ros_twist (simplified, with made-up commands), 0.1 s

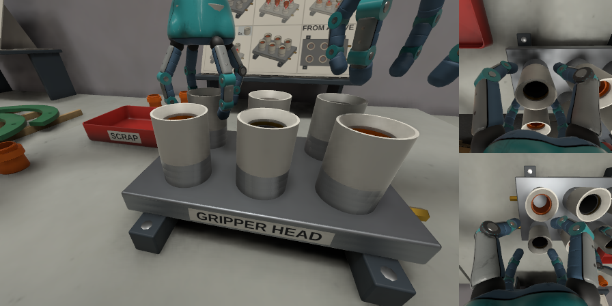R 374 -97 182, 0 0 -100, 74 68 0, 66, tips 0 -40 123, 40 0 123, 0 40 123, -40 0 123. L 429 93 123, 0 -1 -100, 67 -74 0, 76, tips 0 45 123, 44 0 123, 0 -44 123, -44 0 123. Base. Head 10 31. Camera 166 15 199, 84 14 -52, 17 -99 0

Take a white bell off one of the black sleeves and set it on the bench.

right_twist: {linear: {x: 0.000, y: 0.000, z: 0.000}, angular: {x: 0.00, y: 0.00, z: 0.00}}
right_gripper: {position: 0.066}
right_thumb: {thumb_x: 0.000, thumb_y: 0.000, thumb_z: 0.000}
right_index: {index_x: 0.000, index_y: 0.000, index_z: 0.000}
right_middle: {middle_x: 0.000, middle_y: 0.000, middle_z: 0.000}
right_ring: {ring_x: 0.000, ring_y: 0.000, ring_z: 0.000}
left_twist: {linear: {x: 0.000, y: 0.000, z: 0.000}, angular: {x: 0.00, y: 0.00, z: 0.00}}
left_gripper: {position: 0.071}
left_thumb: {thumb_x: 0.000, thumb_y: -0.046, thumb_z: 0.001}
left_index: {index_x: -0.043, index_y: 0.000, index_z: 0.000}
left_middle: {middle_x: 0.000, middle_y: 0.043, middle_z: 0.000}
left_ring: {ring_x: 0.044, ring_y: 0.000, ring_z: 0.000}
cmd_vel: {linear: {x: 0.000, y: 0.000}, angular: {z: 0.00}}
head: {pan: 0.00, tilt: 0.00}
